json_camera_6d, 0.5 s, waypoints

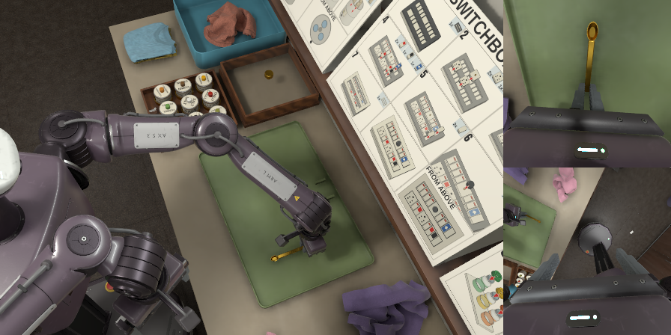R -155 231 827, -1 49 87, -58 71 -40, 110. L 151 221 1373, -1 49 87, -37 -81 45, 9. Base. Camera 1327, 1 -49 -87
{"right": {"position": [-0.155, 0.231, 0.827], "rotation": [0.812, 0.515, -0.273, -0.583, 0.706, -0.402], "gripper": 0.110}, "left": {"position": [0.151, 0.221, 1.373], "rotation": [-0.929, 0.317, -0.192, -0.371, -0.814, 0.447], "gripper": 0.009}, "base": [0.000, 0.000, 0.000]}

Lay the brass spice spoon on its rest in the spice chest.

{"right": {"position": [-0.156, 0.229, 0.827], "rotation": [0.812, 0.515, -0.274, -0.583, 0.705, -0.403], "gripper": 0.110}, "left": {"position": [0.033, 0.087, 1.369], "rotation": [-0.713, 0.628, -0.312, -0.701, -0.628, 0.339], "gripper": 0.000}, "base": [0.000, 0.000, 0.000]}
